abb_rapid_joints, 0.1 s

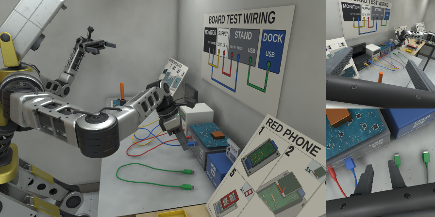R joints 80 65 -76 105 -117 86 70, 506 -364 90, 38 -22 -90, -52 -85 -1, 31. L joints 45 45 15 93 -63 91 -40, 443 298 360, 34 -94 -7, -93 -33 -13, 110. Torso joints 280. Base. Camera 87 -961 480, 46 82 -34, 87 -49 0
T_ROB_R: MoveAbsJ [79.5,64.9,-76.1,104.7,-117.4,86.2,70.2], vmax, fine, tool0;
T_ROB_R: g_MoveTo 30.8;
T_ROB_L: MoveAbsJ [45.4,44.8,15.1,92.9,-63.0,91.1,-40.3], vmax, fine, tool0;
T_ROB_L: g_MoveTo 110.0;
Set_torso [279.9];
Set_base [0.0,0.0,0.0];

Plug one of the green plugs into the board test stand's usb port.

T_ROB_R: MoveAbsJ [77.5,69.4,-76.1,105.5,-118.0,85.2,71.7], vmax, fine, tool0;
